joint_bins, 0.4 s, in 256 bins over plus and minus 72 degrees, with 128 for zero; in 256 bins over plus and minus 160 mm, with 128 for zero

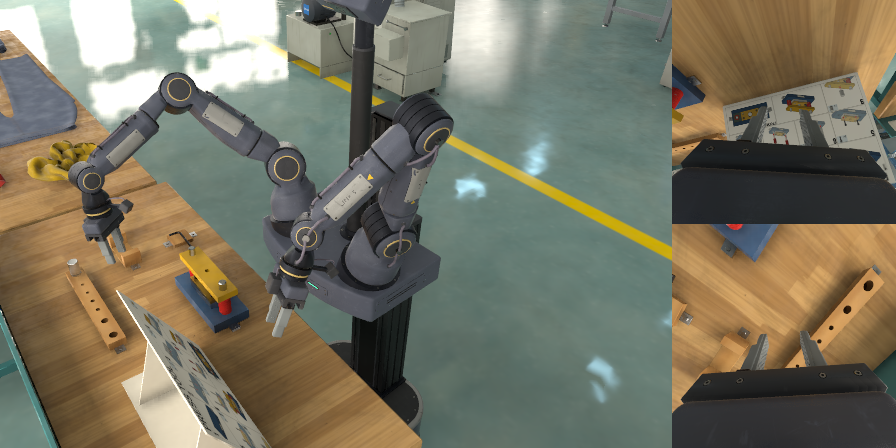R joints 30 42 23 77 -28 67 52, 529 -329 122, -5 17 -98, 78 62 7, 45. L joints -21 7 -13 132 -51 26 24, 400 198 181, 42 0 -91, 37 91 17, 46. Torso joints 577. Base. Camera 911 948 1087, -55 -60 -58, -75 66 2

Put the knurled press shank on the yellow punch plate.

128 145 125 93 117 139 93 104 128 128 128 128 128 128 128 107 128 128 128 128
